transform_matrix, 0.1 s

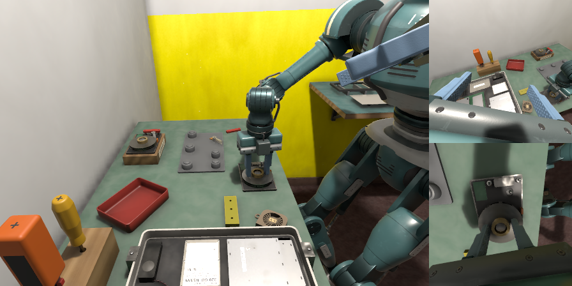R 424 -23 36, 0 1 -100, -100 7 0, 43. L 432 269 381, 81 -36 -46, -54 -78 -33, 110. Base. Camera 657 532 461, -17 -86 -49, -98 22 -3
right matrix: -0.071 -0.997 -0.004 0.424 -0.997 0.071 0.006 -0.023 -0.005 0.005 -1.000 0.036; gripper: 0.043
left matrix: 0.239 -0.536 0.810 0.432 -0.517 -0.776 -0.361 0.269 0.822 -0.332 -0.463 0.381; gripper: 0.110
base: 0.000 0.000 0.000

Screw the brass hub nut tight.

right matrix: -0.036 -0.999 -0.004 0.424 -0.999 0.036 0.006 -0.022 -0.005 0.005 -1.000 0.037
